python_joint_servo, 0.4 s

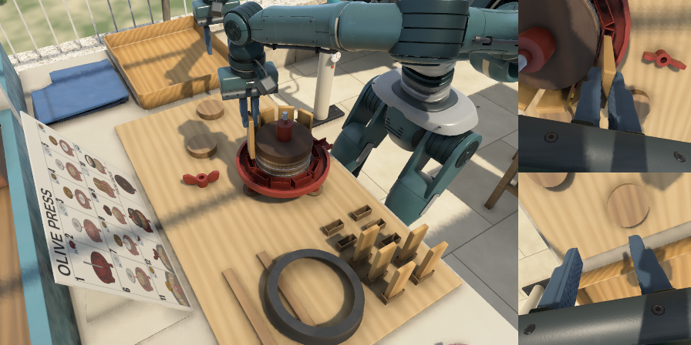R joints 112 73 -109 116 -83 89 -37, 390 -331 222, 0 0 -100, 98 -18 0, 47. L joints 107 4 -110 79 -69 76 141, 467 -36 205, -1 0 -100, 95 -31 -1, 9. Torso joints 422. Base. Camera 768 524 694, -35 -61 -71, -86 51 -1
right.servo_j([1.960, 1.266, -1.909, 2.028, -1.453, 1.548, -0.654])
right.gripper.move(0.047)
left.servo_j([1.861, 0.067, -1.914, 1.380, -1.211, 1.327, 2.469])
left.gripper.move(0.009)
torso.move(0.422)
base.move(0.000, 0.000, 0.000)

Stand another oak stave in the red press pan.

left.servo_j([1.842, 0.067, -1.928, 1.385, -1.228, 1.305, 2.473])
left.gripper.move(0.000)
